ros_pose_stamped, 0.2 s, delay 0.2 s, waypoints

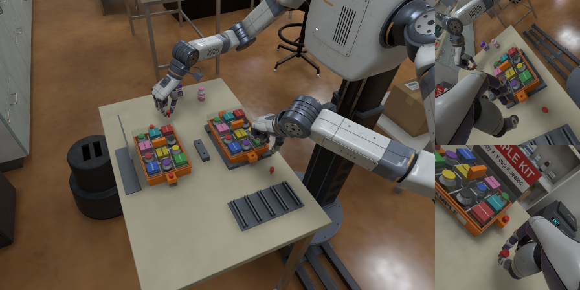R 571 -255 59, 1 0 -100, 98 20 1, 3, tips 15 33 124, 16 58 126, 6 44 69, -10 40 61, -20 39 55. L 385 123 156, 1 0 -100, 0 100 0, 26, tips 15 -26 124, 24 -67 125, 6 -67 125, -10 -40 66, -21 -40 59. Base. Camera 769 579 761, -30 -62 -72, -90 43 0
right_pose: {position: {x: 0.5710, y: -0.2551, z: 0.0590}, orientation: {x: 0.631, y: 0.775, z: 0.003, w: 0.004}}
right_gripper: {position: 0.0029}
right_thumb: {thumb_x: 0.0148, thumb_y: 0.0328, thumb_z: 0.1239}
right_index: {index_x: 0.0159, index_y: 0.0575, index_z: 0.1256}
right_middle: {middle_x: 0.0061, middle_y: 0.0439, middle_z: 0.0693}
right_ring: {ring_x: -0.0096, ring_y: 0.0400, ring_z: 0.0611}
right_little: {little_x: -0.0204, little_y: 0.0388, little_z: 0.0548}
left_pose: {position: {x: 0.3853, y: 0.1232, z: 0.1564}, orientation: {x: 0.002, y: 1.000, z: -0.002, w: 0.004}}
left_gripper: {position: 0.0257}
left_thumb: {thumb_x: 0.0150, thumb_y: -0.0262, thumb_z: 0.1241}
left_index: {index_x: 0.0238, index_y: -0.0669, index_z: 0.1251}
left_middle: {middle_x: 0.0064, middle_y: -0.0669, middle_z: 0.1251}
left_ring: {ring_x: -0.0099, ring_y: -0.0404, ring_z: 0.0657}
left_little: {little_x: -0.0212, little_y: -0.0399, little_z: 0.0588}
base: {forward: 0.0000, left: 0.0000, turn_left: 0.000}

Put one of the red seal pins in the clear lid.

right_pose: {position: {x: 0.4809, y: -0.2212, z: 0.0834}, orientation: {x: 0.655, y: 0.756, z: 0.003, w: 0.004}}
right_gripper: {position: 0.0002}
right_thumb: {thumb_x: 0.0161, thumb_y: 0.0452, thumb_z: 0.1203}
right_index: {index_x: 0.0179, index_y: 0.0455, index_z: 0.1206}
right_middle: {middle_x: 0.0062, middle_y: 0.0439, middle_z: 0.0655}
right_ring: {ring_x: -0.0095, ring_y: 0.0409, ring_z: 0.0574}
right_little: {little_x: -0.0205, little_y: 0.0399, little_z: 0.0523}
left_pose: {position: {x: 0.3847, y: 0.1287, z: 0.1526}, orientation: {x: 0.002, y: 1.000, z: -0.001, w: 0.000}}
left_gripper: {position: 0.0261}
left_thumb: {thumb_x: 0.0152, thumb_y: -0.0256, thumb_z: 0.1238}
left_middle: {middle_x: 0.0065, middle_y: -0.0679, middle_z: 0.1251}
left_little: {little_x: -0.0214, little_y: -0.0389, little_z: 0.0596}
base: {forward: 0.0000, left: -0.0003, turn_left: 0.000}
